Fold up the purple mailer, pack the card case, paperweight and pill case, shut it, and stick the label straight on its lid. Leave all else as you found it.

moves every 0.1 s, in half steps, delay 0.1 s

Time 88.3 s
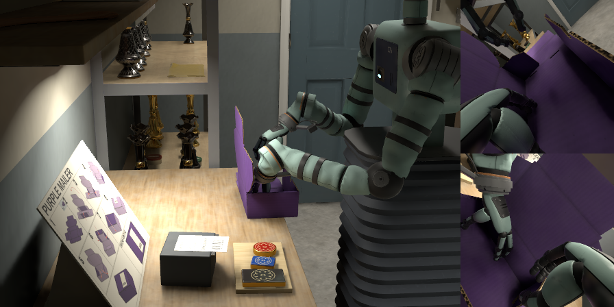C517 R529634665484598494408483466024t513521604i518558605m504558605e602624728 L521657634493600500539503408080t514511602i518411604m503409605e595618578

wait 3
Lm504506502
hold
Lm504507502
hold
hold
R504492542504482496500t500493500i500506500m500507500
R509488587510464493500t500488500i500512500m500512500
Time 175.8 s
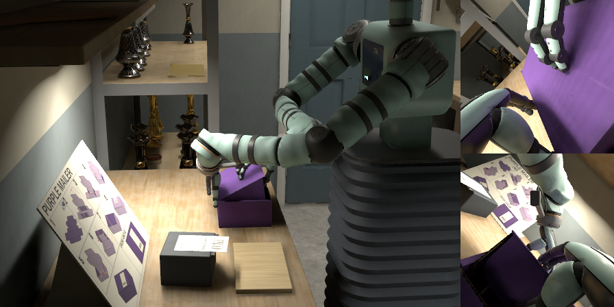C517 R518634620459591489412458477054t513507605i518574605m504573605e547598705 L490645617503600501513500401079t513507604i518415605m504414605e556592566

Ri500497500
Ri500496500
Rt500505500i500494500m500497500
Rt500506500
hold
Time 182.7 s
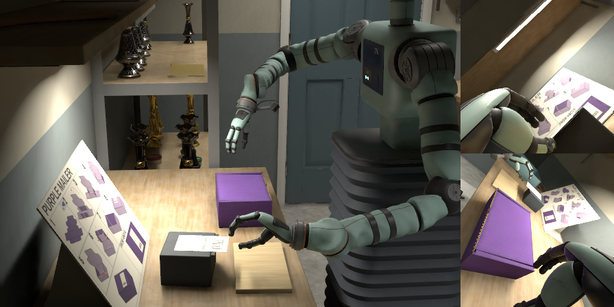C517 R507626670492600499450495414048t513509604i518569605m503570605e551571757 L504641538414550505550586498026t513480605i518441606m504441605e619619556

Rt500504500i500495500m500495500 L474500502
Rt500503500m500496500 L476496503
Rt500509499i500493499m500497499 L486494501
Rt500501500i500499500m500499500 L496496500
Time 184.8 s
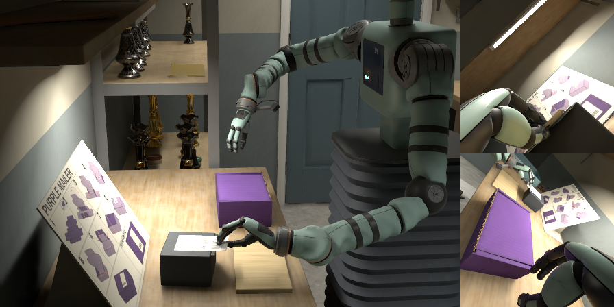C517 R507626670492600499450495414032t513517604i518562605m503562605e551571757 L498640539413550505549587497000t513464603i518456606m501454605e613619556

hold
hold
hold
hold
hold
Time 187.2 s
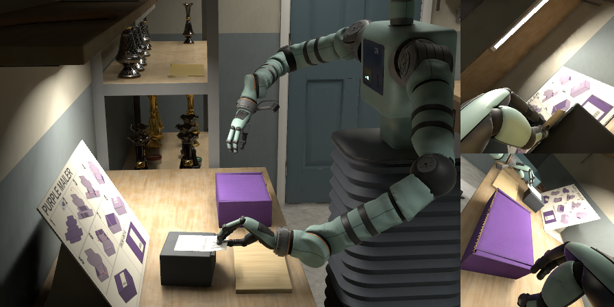C517 R507626670492600499450495414032t513517604i518562605m503562605e551571757 L498640539413549505549587498000t513463603i518456606m503454605e604594528

L516474505500500502500e484452473
L537434514500500508500e524452465
L550412537499500512500e544456466
R508494502500500502500 L543410559501500514500
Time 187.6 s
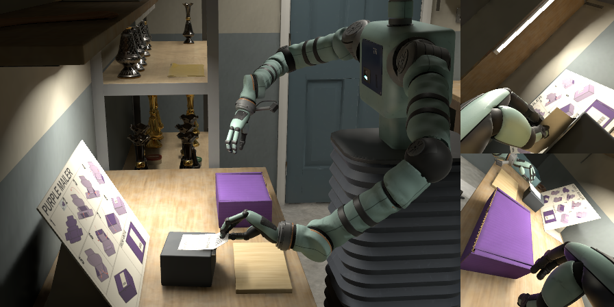C517 R507626670492600499450495414032t513517604i518562605m503562605e551571757 L503632541411546504545589498000t513463603i518457606m503456604e607584521

L533438582501498510500
L528472604500496506500
L523490614500496506500
L525494614500496504500
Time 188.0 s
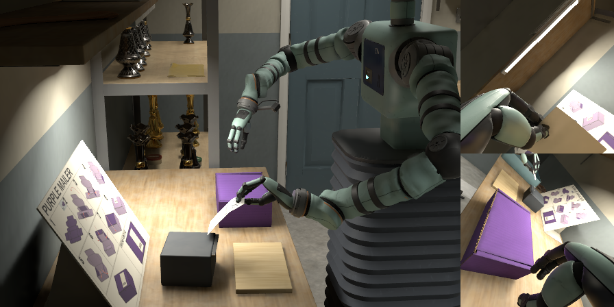C517 R508626670491600499450495414032t513517604i518562605m503562605e552571757 L509621557409540502540591499000t513463603i518457606m503456604e611586522

L527494614500496504500e501564544
L529494614500498504500
L527494614500498504500
L527496614500496504500
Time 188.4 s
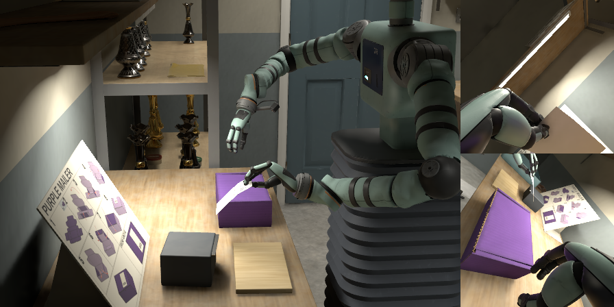C517 R507626670491600499450495414032t513517604i518562605m503562605e552571757 L514620582407538499538593500000t513463603i518457606m503456604e612601532

L527496614500496504500
L527496614502496502500
L524500612502496504500
L520504611500498506500e492544596
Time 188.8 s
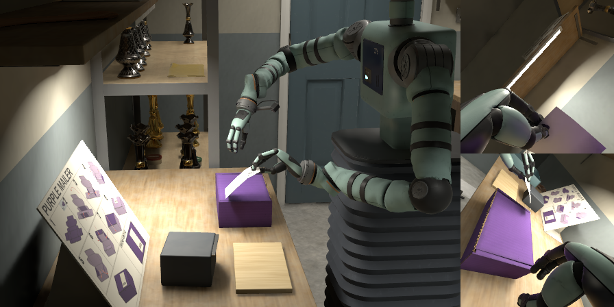C517 R507626670491600499450495414032t513517604i518562605m503562605e552571757 L519620610407535494535594502000t513463603i518457606m503456604e614620557

L510520609499498512500e476532595
L496538602499500518500
L494544570499502514500
L500540528500502506500
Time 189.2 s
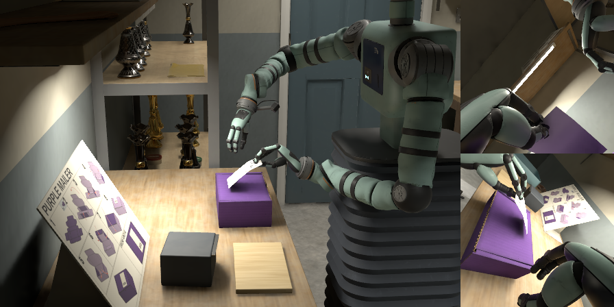C517 R507626670491600499450495414032t513517604i518562605m503562605e552571757 L520626633404525492525597502000t513463603i518457606m503456604e608625576

L506536502
L508534494
L506524496
Lt504469480i497528482m501511493
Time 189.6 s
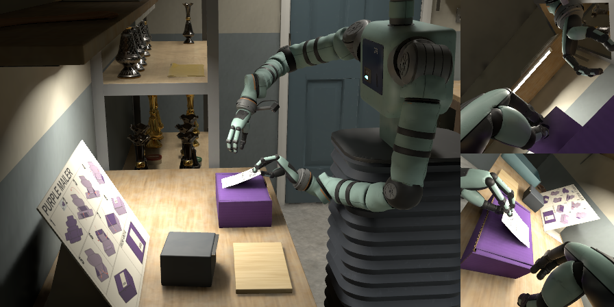C517 R507626670491600499450495414032t513517604i518562605m503562605e552571757 L520634635403524493524597501000t513463603i518457606m503456604e607625578

hold
hold
hold
hold
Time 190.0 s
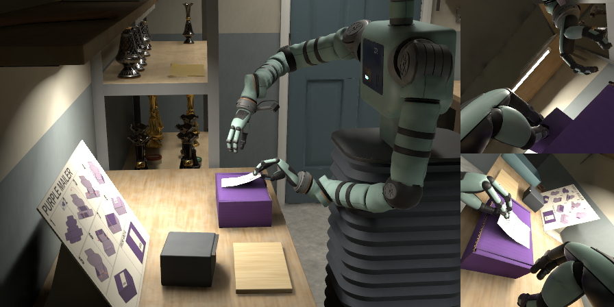C517 R507626670491600499450495414032t513517604i518562605m503562605e552571757 L520635635403524493524597502000t512463603i518458605m504455604e607625578

L502498496
hold
L502498496
hold
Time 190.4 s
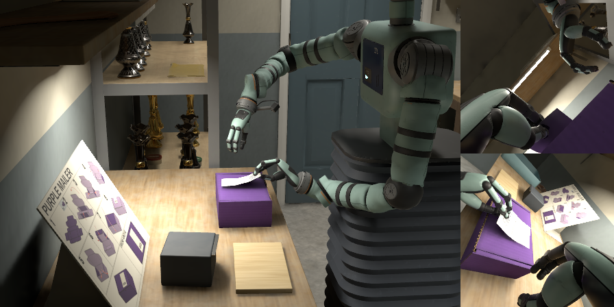C517 R507626670491600499450495414032t513517604i518562605m503562605e552571757 L520635635403524493524597502000t512463603i518458605m504455604e608625578

hold
R498504464500480496500 L502498502500496500500
R494510428502460494500 L500498504500492500500
R491512413502454492500 L498498502500492500500t506469480
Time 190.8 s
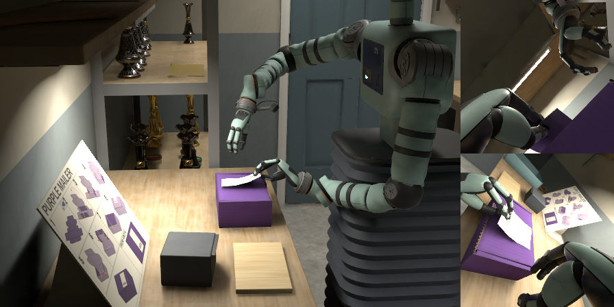C517 R507627665493600499459496409032t513517604i518562605m503562605e546571750 L521635635403524491524597502000t512463603i518458605m504455604e608626580

R493512415502454492500 L498496502500492500500
R497512416502456494500
R501514416502462496500 L504498500
R507522420500472498500
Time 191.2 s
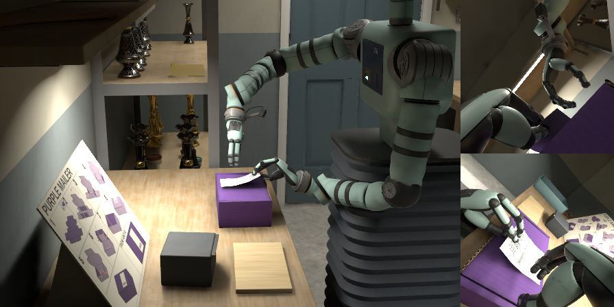C517 R505630649499600500488499401032t513517604i518562605m503562605e539572736 L520635635404524487524597503000t512463603i518458605m504455604e608626583

R510526428500482500500
R509522456500492500500
R503518486
R502516500
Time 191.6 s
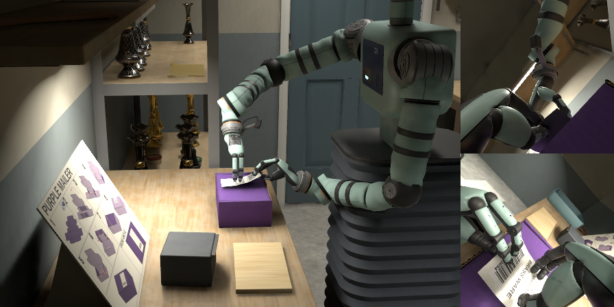C517 R507637634501600500504500400032t513517604i518562605m503562605e536578720 L520635635404524487524597503000t512463603i518458605m504455604e608626583

R502514502500500502500
R502512502
R502512504
hold
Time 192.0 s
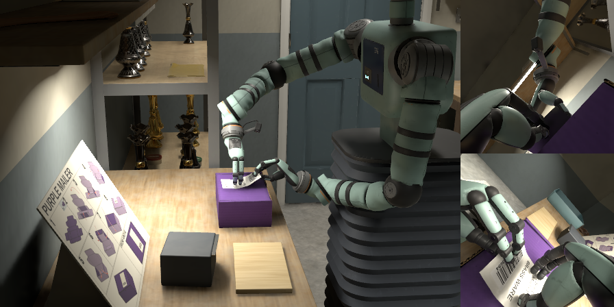C517 R507638633500600499504499400031t513517604i518560605m503562605e536579720 L520635635404525487524597503000t512464603i518458605m504456604e608626583

hold
R502512504i500502500 Lt505475486i498521488m500508496
R502514504i500502500 L502492500t502491497i499508497m500503499
Ri500502501 Lt500501500i500499500m500499500
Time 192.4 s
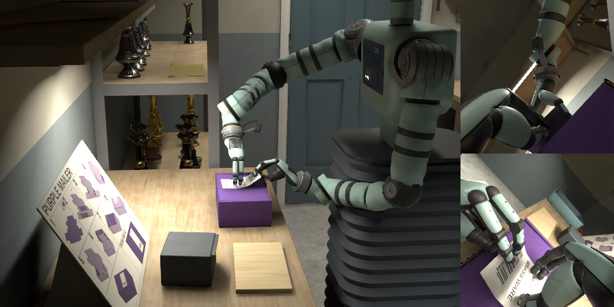C517 R507638633500600498504498400031t513517604i518560605m503562605e537579720 L520635635404525487525597503000t512464603i518458605m505456604e608626583

Ri500502501 Li500498500m500498500
Rt500502500i500500501m500499500 L502494500t500499499i500497500m500497500
Rt500507499i499497500m500498500 L504494500t500498498i500497500m500496500
Rt500511498i499494499m500496499 Lt501500498i500492500m500494500
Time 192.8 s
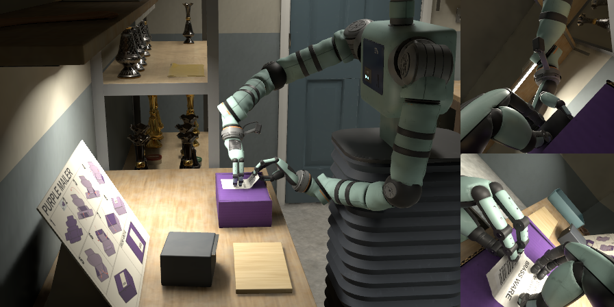C517 R507639634500600499504499400031t513518604i518561605m503562605e537579720 L520634635404524487524597503003t512472605i517456605m505455604e608626582

Rt500509499i499495499 Lt501503499i500490500m500492501
Rt500503500m500498500 L504494500t501503499i500491500m499494501
Rt500491502i500503501m500502502 L506494502t501503499m499496501
Rt500489502i501504501m500504502 L514496503t501501499
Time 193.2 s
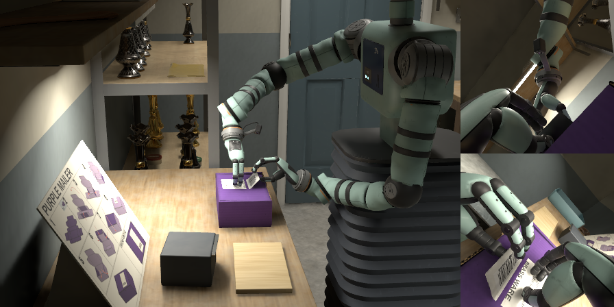C517 R507639633500600499504499400019t513527603i517559604m503559604e537580720 L520634635404524487524597503018t512477604i518447605m504447605e609626582

Rt499488502 L524496503
Rt499489501i501504501m500504501 L530494502t502496499m500499500
Rt498489501m500504502 L532492496t501495499e519502487
Rt497490500i500503500m500504501 L528490466t500493499e518498461
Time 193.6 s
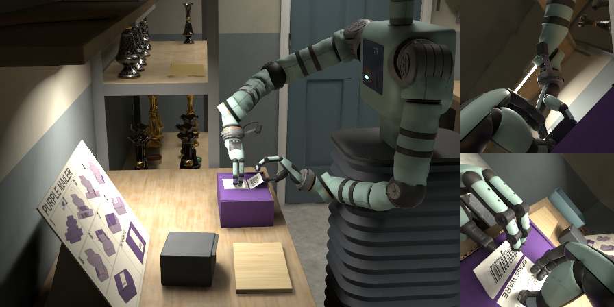C517 R507639634500600499504499400028t515520604i518561605m504560605e537579720 L523634636404524487524597503023t513482605i518446605m504446605e611626582

Rt497493500i499502500 L522484431t499491499e524492435
Rt497496500m499503501 L515480415500498498500t497491498e524484423
Rt496498500i499498500 L509480410500498496500t495491498
R498508504t498502500m499499501 L507476412500498494500t494491498
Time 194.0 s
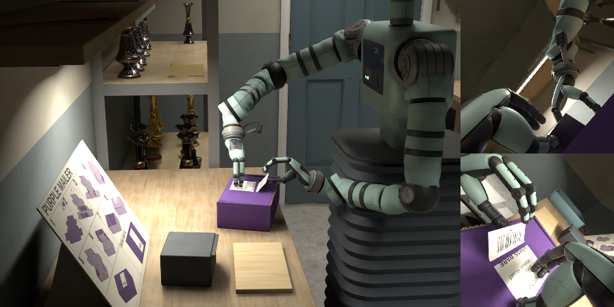C517 R507638633500600499504499400040t513512604i518565606m504565605e537579720 L528631622404526487526597503022t518480605i518446605m504445605e617623566

Rt499503500i500496500m499497501 L505472412501498490500t492489498
Rt501504500i500494499 L505468412501498490500
Rt501504500i499490499m500497499 L505468412501496490500t491488497e518460425
Rt501503500 L503472414503496490500t493491497
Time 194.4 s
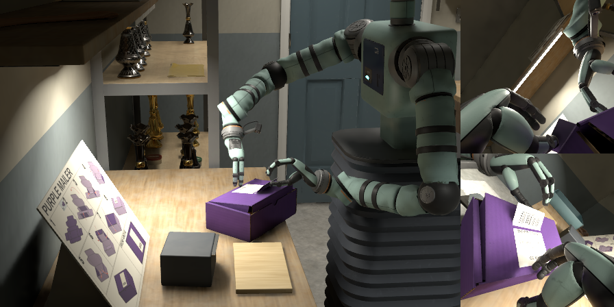C517 R507640634500600499504499400036t512515604i518563605m503563606e537580720 L529626603407533486533594505016t513474604i518446605m504445605e622616549

Ri500499500 L501476414503498490500
Ri500501501 L499480414501498490500t497498499
L499484420500498492500t498499500
Ri500501500 L501490452500498496500t499501501
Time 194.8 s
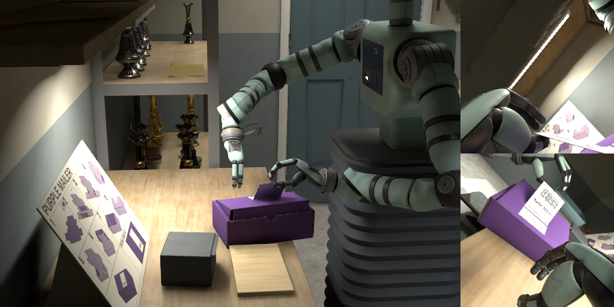C517 R507640634500600500504500400031t512517604i517560605m503561605e537580720 L529622586410541486540591506012t509471603i518446605m504445605e624607538

Lt500501501
L500496500t501501501
Lt502501500
R504494498 Lt503504500i500497500m500498500
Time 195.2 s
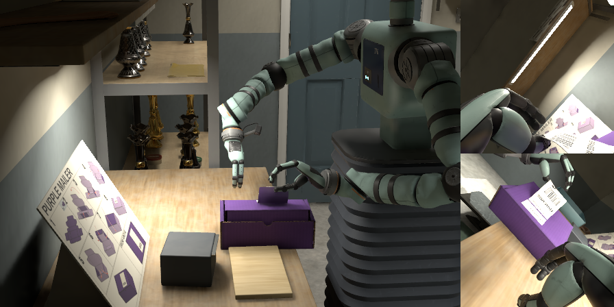C517 R507640634500600500504500400032t512517604i517561605m503561605e537580720 L529621580411542486542591507015t509473604i518446605m504445605e625602533

R513476487 L498498500t503510500i500492500m500492500
R524458471 L498498498t502516500i500487500m500487500
R530456462500502500500 L500498496t501519500i500483500m500483500
R533462456 L500498496t500520500i500482500m500482500
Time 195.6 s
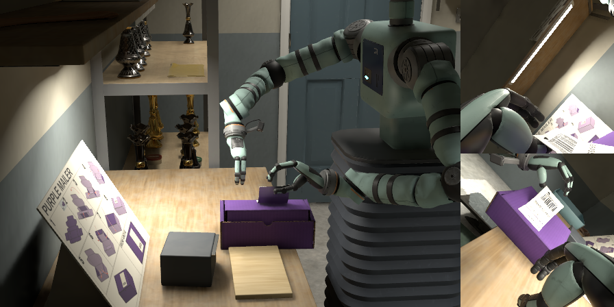C517 R510634629500600500504500400032t512517604i517561605m503561605e535576718 L529621579411542485542591507035t512484604i518437605m504436605e625602533

R533474450 L500498496t500519500i500481500m500481500
R533484446 L498498496t500518499i500484499m500482500
R535490446 L498500496
R535492444 L500500496i500495499
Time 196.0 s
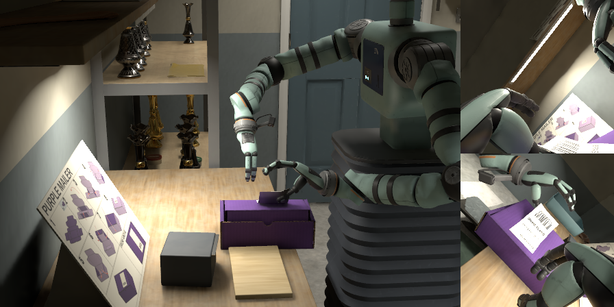C517 R517630618500600500503500400032t512517604i517561605m503561605e533574709 L528622578410542485542591507080t512507604i518414605m504414605e624601533

R535492444 L500498496
R535492444 L500498496
R535496444 L500500498
R531498444 L498500498
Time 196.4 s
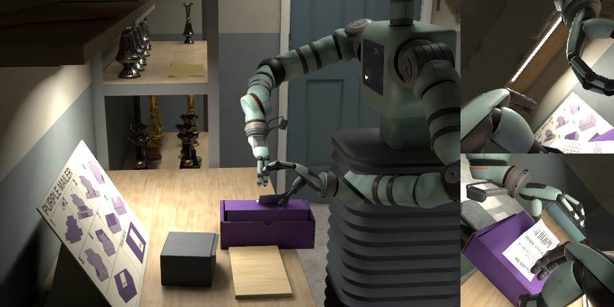C517 R525629605500600500503500400032t512517604i517561605m503561605e534574698 L528622577411542485542591507080t513510603i518411604m504410605e624601532

R523508445 L498498498
R515518449 L498498496t500501500
R510520469
R505518490 L498498498
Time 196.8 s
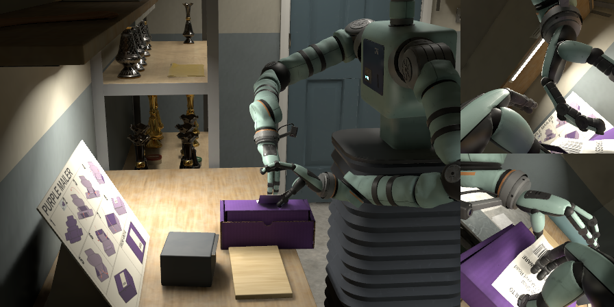C517 R530632593500600500503500400032t512517604i517561605m503561605e537576687 L527622576411542485542591507080t514510604i518411604m504410605e624600532

R502516502
R500516504 L498498500
R500516502 L498498498t498502499
R502518500 L498496498t499500500
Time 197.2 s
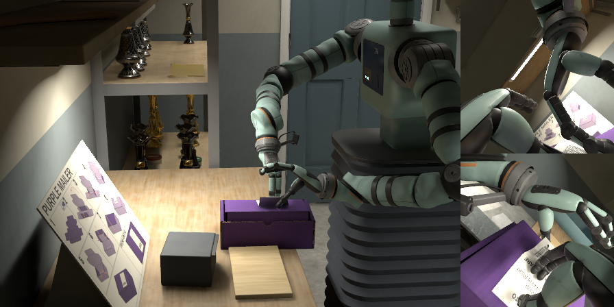C517 R530636593500600500503500400032t512517604i518561605m503561605e538579687 L527622575411542485542591507080t513511603i518411604m504410605e623600531

R502518500 L500496498
R502516502i500501501 L500498498
R502512504 L498498498
L498500496
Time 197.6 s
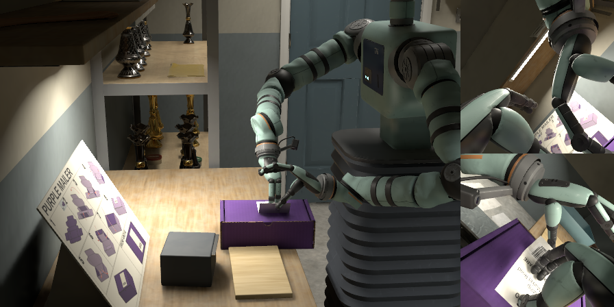C517 R530639592500600500503500400032t512517604i517561605m503561605e539580686 L526622574411542485542591507080t512510603i518411604m504410605e623600531

L498502494
Ri501500500 L498502496
hold
Rt501500501 L500498500
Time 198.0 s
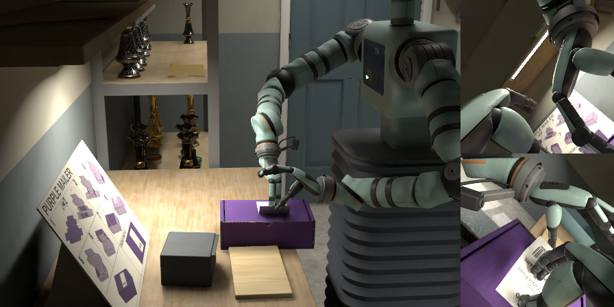C517 R530639592500600500503500400032t512517604i517561606m503561605e539580686 L526623573410542485542591507080t512510603i518411604m504410605e623599531

Rt501500501
hold
hold
Rt502500500
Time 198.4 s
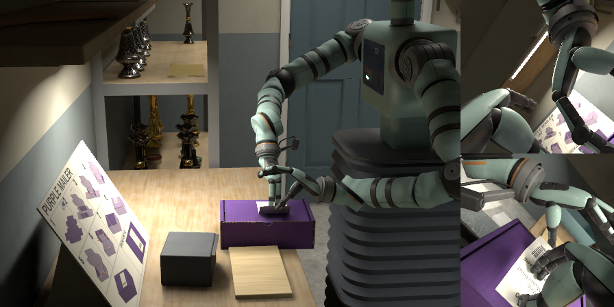C517 R530639592500600501503501400031t512517604i518561606m503561605e539580686 L526623573410542485542591507080t512510603i518411604m504410605e623599531

L500496504
hold
L500496504
Ri500501499
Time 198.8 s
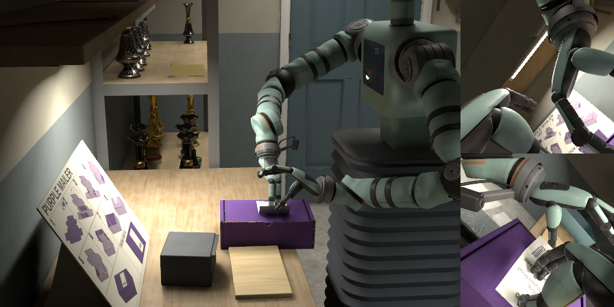C517 R530639592500600500503500400032t512517604i518561605m503561605e539580686 L526623573411542485542591507080t512510603i518411604m504410605e623600531

Rt502500501
hold
L500498498
Ri500500501 L500498494
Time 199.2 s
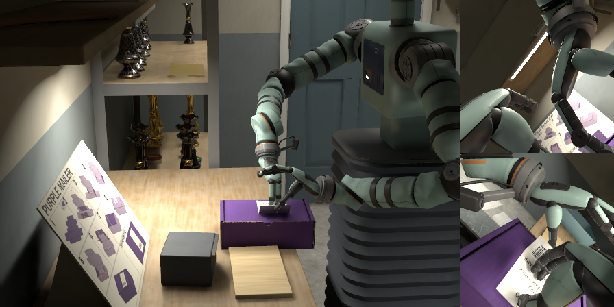C517 R530639592500600501503501400032t512517604i518562605m503561605e539580686 L526623573411542485542591507080t512510603i518411604m504410605e623600531

L500496492e494488492
L500498492
L501498490
L503498490
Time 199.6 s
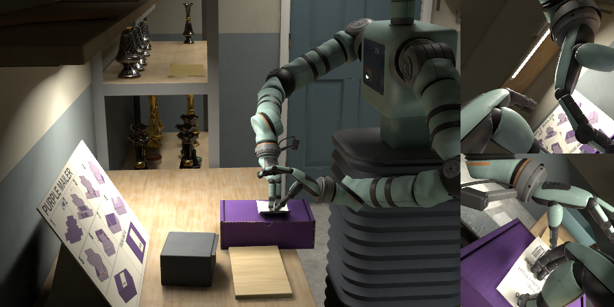C517 R530639592500600501503501400032t512517605i518562605m503561605e539579685 L526623572410542486542591507080t512510603i518411604m504410605e622598530

Ri499499500 L502498494
L500498498
hold
hold
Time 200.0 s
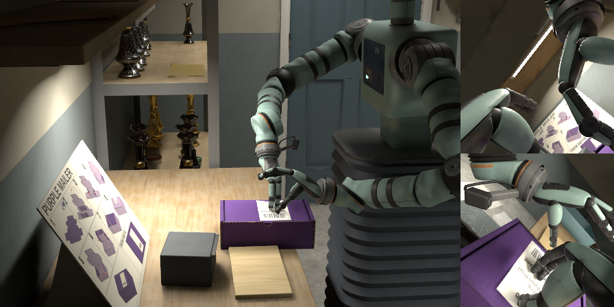C517 R530639592500600501503501400032t512517605i517562605m503561605e539580685 L526623570411542485542591507080t512510603i518411604m504410605e622597529

R500508502t503499500 L504490470
R494506500 L506484438
R480504499 L506482426
R470504498 L506484426
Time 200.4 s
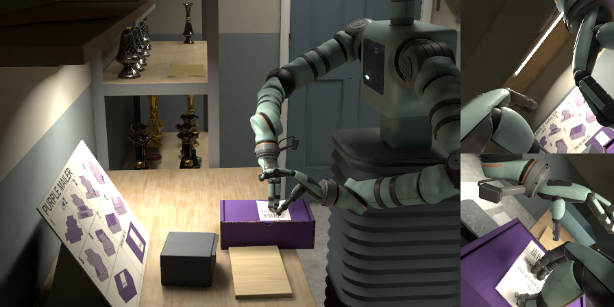C517 R529639592500600501503501400033t516516605i517561605m503561605e540580684 L527622561410542486542591507080t512510603i518411604m504410605e624588523

R473504488t497501500i501500500 L508484428
R481504475t496501500i501501500 L508484430
R492504465t495502500e513490453 L508484428
R500504462t495503500e513482451 L508484426
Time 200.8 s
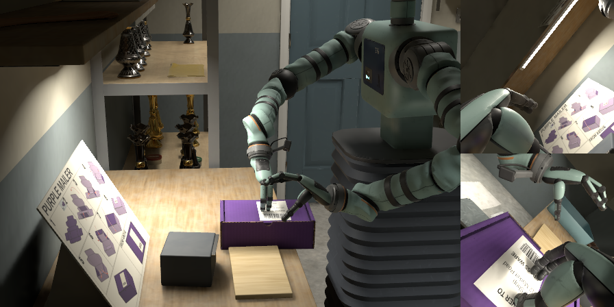C517 R524639588500600501503500400033t516514605i518560605m503561605e542578677 L528619545411542486542591507080t512510603i518411604m504410605e625575517

R512504469i500502500e510482465 L508484426
R525502477t497506500e503484480 L508486432
R535502490t499508499e498490496 L504490460
R542502500t502508499e494494508
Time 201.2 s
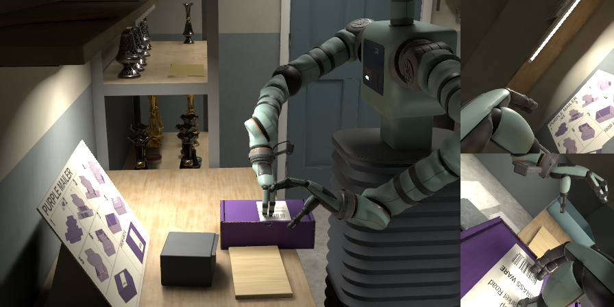C517 R526639582500600501503501400036t509513605i518562605m503561605e543575672 L530616530411542486542591507080t512510603i518411604m504410605e625567515

R542502508 L502496502
R537502514t506505500
R525502525t507502501e488508529
R512502539t507500501e486510539
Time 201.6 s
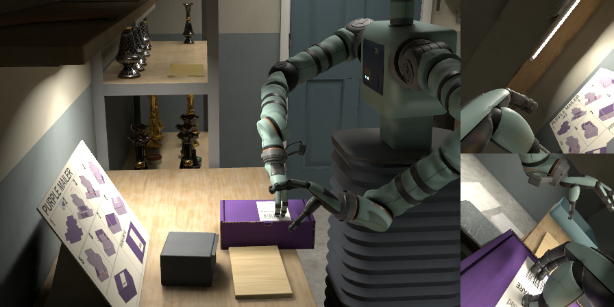C517 R535639583499600500503500400027t509522603i518562605m503561605e540573677 L530616529411542486542591507080t512510603i518411604m504410605e625566515

R503500544t505497501 L502496502
R506496542t504494501
R523474525500496504500t501492501
R546450505501492510500t500493501
